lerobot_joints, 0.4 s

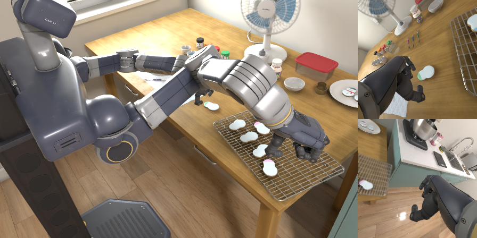R joints 10 112 61 90 -78 -104 -63, 348 -540 290, 0 0 -100, 82 -57 -1, 32, tips 15 15 108, 15 80 110, 6 43 74, -10 40 66, -21 39 59. L joints 7 75 -76 83 36 -98 81, 548 -3 37, -1 1 -100, -96 -27 1, 31, tips 16 -15 107, 16 -79 108, 6 -44 74, -10 -40 66, -21 -39 60. Torso joints 396. Camera -77 -774 778, 41 65 -64, 81 -59 -7
{"right_j1.pos": 9.8, "right_j2.pos": 112.4, "right_j3.pos": 61.1, "right_j4.pos": 89.6, "right_j5.pos": -78.2, "right_j6.pos": -103.6, "right_j7.pos": -63.2, "right_grip.pos": 33, "right_thumb_x.pos": 15.3, "right_thumb_y.pos": 14.5, "right_thumb_z.pos": 108.0, "right_index_x.pos": 15.4, "right_index_y.pos": 79.8, "right_index_z.pos": 109.5, "right_middle_x.pos": 6.2, "right_middle_y.pos": 43.4, "right_middle_z.pos": 74.2, "right_ring_x.pos": -9.6, "right_ring_y.pos": 39.8, "right_ring_z.pos": 66.2, "right_little_x.pos": -21.5, "right_little_y.pos": 38.8, "right_little_z.pos": 59.2, "left_j1.pos": 7.0, "left_j2.pos": 74.8, "left_j3.pos": -76.4, "left_j4.pos": 82.8, "left_j5.pos": 35.8, "left_j6.pos": -98.2, "left_j7.pos": 81.3, "left_grip.pos": 32, "left_thumb_x.pos": 15.9, "left_thumb_y.pos": -15.4, "left_thumb_z.pos": 107.0, "left_index_x.pos": 15.9, "left_index_y.pos": -78.5, "left_index_z.pos": 107.6, "left_middle_x.pos": 6.3, "left_middle_y.pos": -43.8, "left_middle_z.pos": 74.0, "left_ring_x.pos": -10.2, "left_ring_y.pos": -39.9, "left_ring_z.pos": 66.1, "left_little_x.pos": -21.2, "left_little_y.pos": -38.8, "left_little_z.pos": 59.5, "t1.pos": 395.9}

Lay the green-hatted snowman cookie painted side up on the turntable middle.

{"right_j1.pos": 9.8, "right_j2.pos": 112.4, "right_j3.pos": 61.1, "right_j4.pos": 89.6, "right_j5.pos": -78.2, "right_j6.pos": -103.6, "right_j7.pos": -63.3, "right_grip.pos": 34, "right_thumb_x.pos": 15.7, "right_thumb_y.pos": 14.4, "right_thumb_z.pos": 107.9, "right_index_x.pos": 15.0, "right_index_y.pos": 79.6, "right_index_z.pos": 109.5, "right_middle_x.pos": 6.2, "right_middle_y.pos": 43.4, "right_middle_z.pos": 74.3, "right_ring_x.pos": -9.6, "right_ring_y.pos": 39.7, "right_ring_z.pos": 65.6, "right_little_x.pos": -21.2, "right_little_y.pos": 39.4, "right_little_z.pos": 58.4, "left_j1.pos": 6.7, "left_j2.pos": 71.8, "left_j3.pos": -78.1, "left_j4.pos": 78.0, "left_j5.pos": 33.1, "left_j6.pos": -91.2, "left_j7.pos": 78.9, "left_grip.pos": 32, "left_thumb_x.pos": 15.8, "left_thumb_y.pos": -15.3, "left_thumb_z.pos": 106.8, "left_index_x.pos": 15.9, "left_index_y.pos": -79.2, "left_index_z.pos": 107.6, "left_middle_x.pos": 6.3, "left_middle_y.pos": -43.8, "left_middle_z.pos": 74.1, "left_ring_x.pos": -10.3, "left_ring_y.pos": -39.8, "left_ring_z.pos": 65.5, "left_little_x.pos": -20.8, "left_little_y.pos": -38.7, "left_little_z.pos": 59.7, "t1.pos": 395.9}
